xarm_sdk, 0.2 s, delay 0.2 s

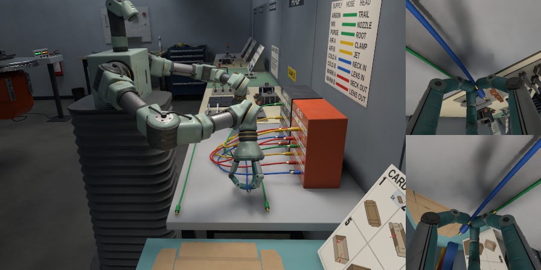R 527 -443 55, 1 -43 -90, 100 1 0, 3, tips 0 -15 132, 2 3 132, -7 7 131. L 528 262 56, 1 44 -90, -100 4 0, 4, tips 0 14 134, 6 -4 131, -5 -8 131. Camera 464 -1284 553, -8 93 -35, 100 7 -5
right.set_servo_cartesian([527.0, -443.1, 54.9, 179.9, 25.6, 90.8])
right.set_gripper_position(20)
right.move_thumb(0.0, -14.9, 132.4)
right.move_index(2.5, 3.3, 131.5)
right.move_middle(-7.2, 6.9, 130.9)
left.set_servo_cartesian([527.5, 262.4, 56.2, 179.9, 26.1, -92.1])
left.set_gripper_position(23)
left.move_thumb(0.0, 14.0, 133.6)
left.move_index(5.6, -3.8, 131.0)
left.move_middle(-4.8, -7.6, 131.4)

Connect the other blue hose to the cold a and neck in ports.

right.set_servo_cartesian([420.2, -441.3, 67.0, 179.8, 25.1, 89.5])
right.set_gripper_position(41)
right.move_thumb(0.0, 3.2, 119.4)
right.move_index(-17.5, -10.7, 109.5)
right.move_middle(10.8, -6.1, 111.9)
left.set_servo_cartesian([419.7, 262.0, 68.4, 179.7, 25.7, -90.7])
left.set_gripper_position(48)
left.move_thumb(0.0, -6.3, 118.6)
left.move_index(-13.5, 8.2, 112.0)
left.move_middle(14.2, 8.3, 111.3)
